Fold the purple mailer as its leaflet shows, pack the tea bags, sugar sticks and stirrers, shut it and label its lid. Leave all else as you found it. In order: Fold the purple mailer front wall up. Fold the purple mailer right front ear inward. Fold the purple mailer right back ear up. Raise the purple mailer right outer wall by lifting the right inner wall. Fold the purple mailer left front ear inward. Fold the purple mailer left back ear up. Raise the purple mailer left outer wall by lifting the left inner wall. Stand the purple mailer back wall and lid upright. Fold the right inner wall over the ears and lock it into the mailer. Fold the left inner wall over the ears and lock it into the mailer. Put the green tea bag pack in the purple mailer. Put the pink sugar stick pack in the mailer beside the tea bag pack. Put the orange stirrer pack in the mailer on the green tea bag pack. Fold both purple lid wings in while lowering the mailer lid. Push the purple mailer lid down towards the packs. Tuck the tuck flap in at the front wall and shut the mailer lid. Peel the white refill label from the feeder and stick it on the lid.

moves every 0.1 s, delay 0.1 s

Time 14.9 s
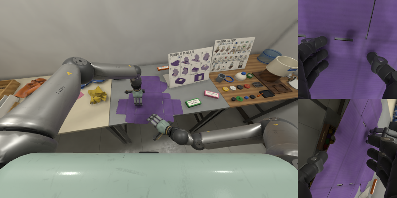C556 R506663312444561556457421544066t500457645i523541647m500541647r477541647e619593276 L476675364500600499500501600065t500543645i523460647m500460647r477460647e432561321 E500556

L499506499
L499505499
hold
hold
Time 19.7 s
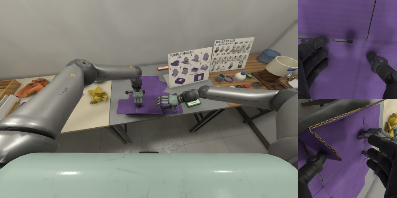C556 R518659344424564507436424506067t500456645i523541647m500541647r477541647e618569294 L476677365499600499499501600065t500542645i523459647m500459647r477458646e434562322 E500556

R479508481t500502500
R491505490 Li500503501
R506501507 Lt500506501
R523497525 Lm500501501r500499500
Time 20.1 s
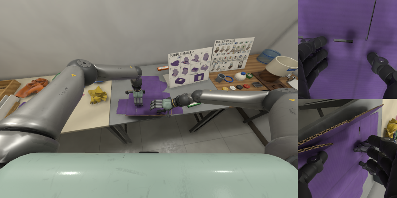C556 R509661338424564508436424506066t500457645i523541647m500541647r477541647e615572296 L476677365499600499499501600066t500543644i523459646m500459646r477459646e435563322 E500556

R537494536 Li500503501r500499500
R545494536 Lr500500501
R546495537500503499500t500499500 Lm500500501
R542498540500508499500e502493500
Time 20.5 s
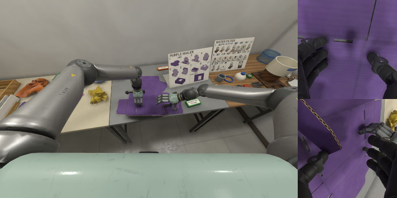C556 R524659350424564508436423506065t500458645i523541647m500541647r477541647e617569295 L476677365499600499499501600066t500543645i523459646m500459646r477459646e434562322 E500556

R535500545500512499500
R530503549499516498500
R524506546499516497500
R516511539500514498500
